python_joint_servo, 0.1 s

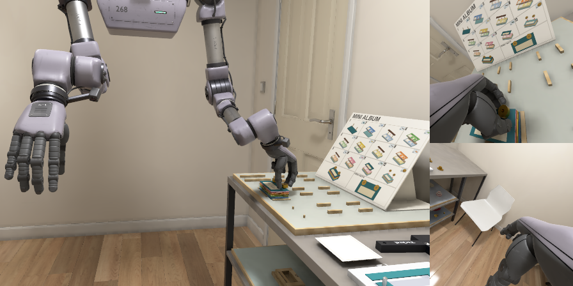R joints 21 -12 73 -14 -58 4, 606 -172 991, 0 0 -100, 100 0 0, 96, tips 15 -12 123, 26 105 124, 5 106 125, -16 106 122, -40 102 103. L joints -10 10 82 -22 -90 122, 271 442 865, 1 -1 -100, 47 -88 1, 31, tips 15 -24 124, 23 -70 125, 5 -70 125, -11 -40 66, -27 -38 59. Torso joints 749. Base. Camera 1258 -31 1154, -96 23 -15, 23 97 3
right.servo_j([0.367, -0.215, 1.279, -0.246, -1.007, 0.073])
right.gripper.move(0.096)
right.move_thumb(0.015, -0.012, 0.123)
right.move_index(0.026, 0.105, 0.124)
right.move_middle(0.005, 0.106, 0.125)
right.move_ring(-0.016, 0.106, 0.122)
right.move_little(-0.040, 0.102, 0.103)
left.servo_j([-0.176, 0.166, 1.438, -0.386, -1.577, 2.130])
left.gripper.move(0.031)
left.move_thumb(0.015, -0.024, 0.124)
left.move_index(0.023, -0.070, 0.125)
left.move_middle(0.005, -0.070, 0.125)
left.move_ring(-0.011, -0.040, 0.066)
left.move_little(-0.027, -0.038, 0.059)
torso.move(0.749)
base.move(0.000, 0.000, 0.000)

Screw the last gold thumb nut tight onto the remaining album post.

right.servo_j([0.368, -0.215, 1.278, -0.245, -1.008, 0.073])
left.servo_j([-0.026, 0.212, 1.311, -0.135, -1.831, 2.540])
left.move_thumb(0.015, -0.023, 0.124)
left.move_index(0.022, -0.069, 0.125)
left.move_middle(0.005, -0.069, 0.125)
